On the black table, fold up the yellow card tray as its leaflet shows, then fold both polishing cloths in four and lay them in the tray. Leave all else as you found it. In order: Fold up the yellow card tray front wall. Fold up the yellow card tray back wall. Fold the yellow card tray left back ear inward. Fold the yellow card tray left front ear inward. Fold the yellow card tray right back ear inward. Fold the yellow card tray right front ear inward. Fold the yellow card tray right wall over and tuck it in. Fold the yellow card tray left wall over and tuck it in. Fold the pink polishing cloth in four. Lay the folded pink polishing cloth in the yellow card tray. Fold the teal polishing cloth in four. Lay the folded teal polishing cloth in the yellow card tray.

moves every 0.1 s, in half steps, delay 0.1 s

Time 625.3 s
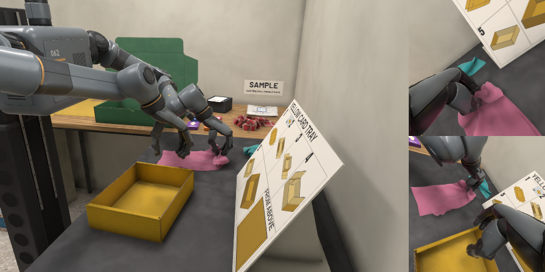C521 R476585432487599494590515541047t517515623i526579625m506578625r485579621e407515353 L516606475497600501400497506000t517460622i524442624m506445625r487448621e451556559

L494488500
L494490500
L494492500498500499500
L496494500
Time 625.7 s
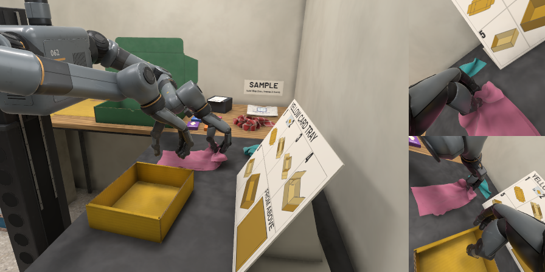C521 R476585432487599494590515541047t517515623i526579625m506578625r485579621e407515353 L514604475498600500400498506000t517460622i524442624m506445625r487448621e452555560

hold
hold
hold
Rt509505501i501507500m500503501
Rt536522496i502524497m500519502r499509501
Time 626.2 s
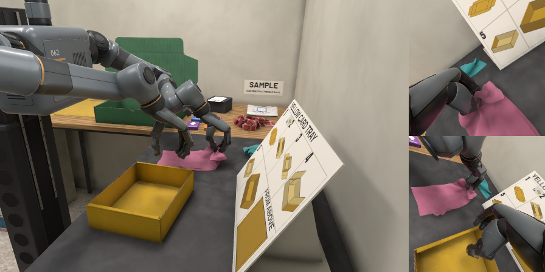C521 R476585432487599494590515541047t519516624i527580625m506579625r485579621e407515353 L514604475498600500400498506000t517460622i524442624m506445625r487448621e451555560

Rt552544482i504543488m500545497r498525499
Rt542561465i505548478m500559484r496545491
Rt506566456i504534480m500546480r495548481
Rt486547467i502520484m500524485r497534481
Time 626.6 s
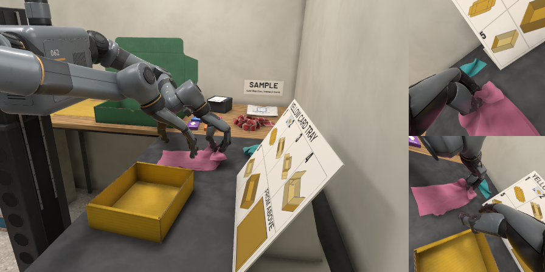C521 R476585432487599494590515541040t576579590i532633606m506639613r480624614e407515353 L514604475498600500400498506000t517460622i524442624m506445625r487448621e451555560

Rt489519487i501507494m500510491r499511492
Rt494503499i499495505m500502498r500503497
Rt497489509i496467523m500474515r502484510
Rt489476512i493436527m500421512r505444515
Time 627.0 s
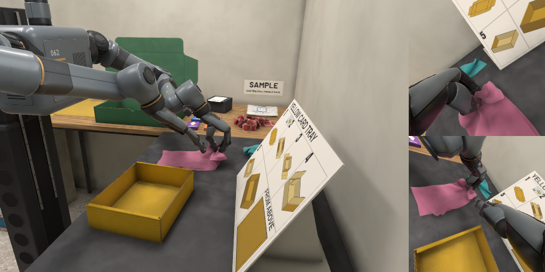C521 R476585432487599494590515541021t561597579i532629610m506641612r479634607e407515353 L514604475498600500400498506000t517460622i524442624m506445625r487448621e451555560

Rt479463509i492424516m500403474r508411487
Rt467456498i494440501m500432452r506426454
Rt474468496i497469496
Rt485483494i499489497r500493476
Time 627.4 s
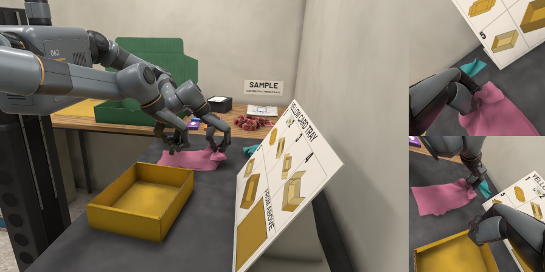C521 R476585432487599494590515541000t535551588i523546623m506545579r487541576e407515353 L514604475498600500400498506000t517460622i524442624m506445625r487448621e451555560

Rt491496492i500501500m500499496r500499493
Rt492497495i501506502r500500495
R495500513501496496500t492497496i501509503
R489500530504490495500t493497495i501510504
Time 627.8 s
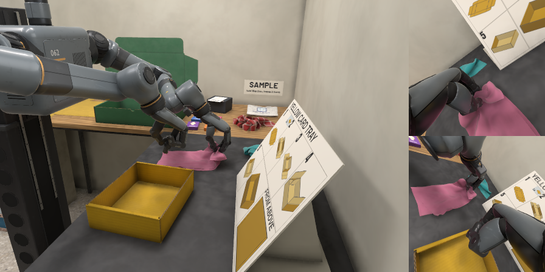C521 R476585433488599494590514542000t534546586i523539620m506544575r487540567e407516353 L514604475498600500400498506000t517460622i524442624m506445625r487448621e451555560

R485504539504486495500t493496496i501511504
R486506542504486495500t493496496
R487508540502486494500t494496496i501512505e517506506
R487508540502486494500t494496496i501514505e518510509
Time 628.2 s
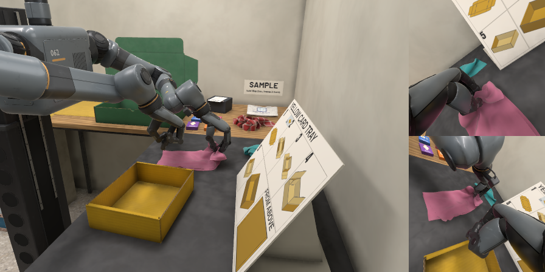C521 R473586441492600496585509551000t534544585i523537619m506544575r487540567e410518355 L514604475498600500400498506000t517460622i524442624m506445625r487448621e451555560

R490508537505486493500i501514505
R493510536505484493500
R494512532504486495500t494496496i501515506 L500498500501500498500
R495516530503488497500t495496496
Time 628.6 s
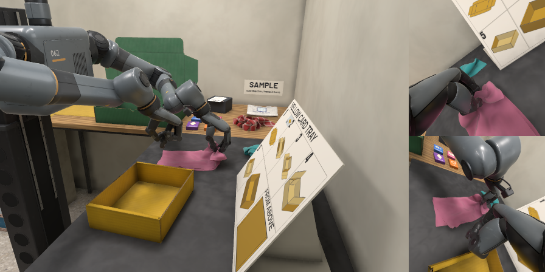C521 R472588449497600498580504560000t534544585i523537619m506544575r487540567e413522356 L514604475498600500400498506000t517460622i524442624m506445625r487448621e451555560

R498520527503488497500t495495496
R498522527504488495500t496499497i500505502
R499526525504488495500t498500498i500499500
R498528523503488497500t498501498
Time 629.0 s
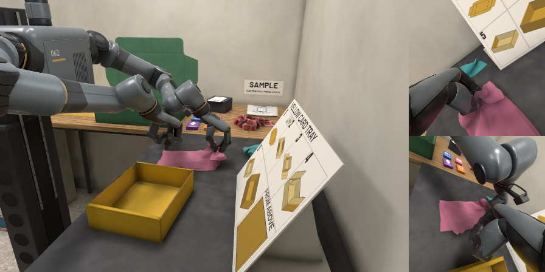C521 R472593455500600500574500567000t529541582i524551625m506544575r487540567e416527358 L514604475499600500400499506000t517460622i524442624m506445625r487448621e451555560

R499530521503490497500t498501498i500498499
R501530520503490497500t498502499
R502530518503490497500t497502499
R503530516503492497500t498501499
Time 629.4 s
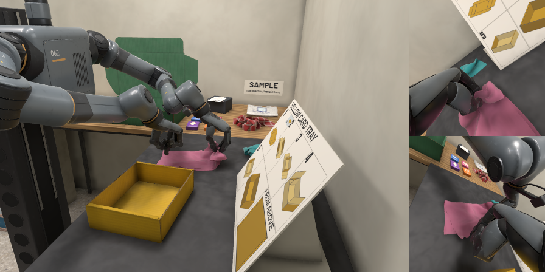C521 R472599459501600502569497573000t526542581i523546623m506544575r487540567e418532360 L514604475499600500400499506000t517460622i524442624m506445625r487448621e451555560

R501528513503492497500t499501499
R503528510503494499500
R502518507501496498500t500501498
hold
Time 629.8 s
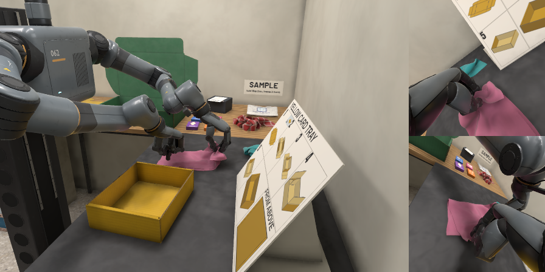C521 R473604462503600504565495576000t525542581i523546623m506544575r487540567e419536362 L514604475499600500400499506000t517460622i524442624m506445625r487448621e451555560

hold
hold
R498504499
R498510499
R498512499
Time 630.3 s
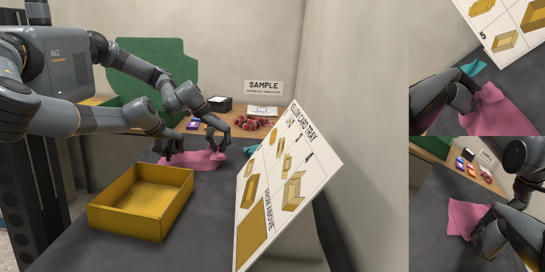C521 R473606462503600504565495576000t525542581i523546623m506544575r487540567e419537362 L514604475499600500400499506000t517460622i524442624m506445625r487448621e451555560

R499512497e500500500
R499512497
R499510497
R496512499
